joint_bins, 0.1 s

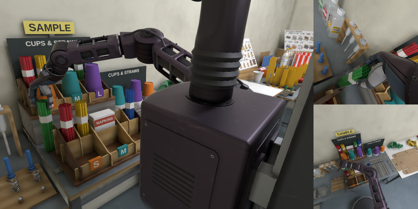R joints 111 13 -115 70 95 -47 35, 631 29 165, 0 0 -100, 91 42 0, 34, tips 13 14 104, 20 61 105, 5 60 105, -8 34 53, -18 33 48. Torso joints 568. Base. Camera -65 258 452, 59 -71 -39, -75 -66 5

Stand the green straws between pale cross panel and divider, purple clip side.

134 132 131 129 134 122 122 59 128 129 128 128 128 128 128 128 128 128 128 127 128 128 127 128 128 128 128
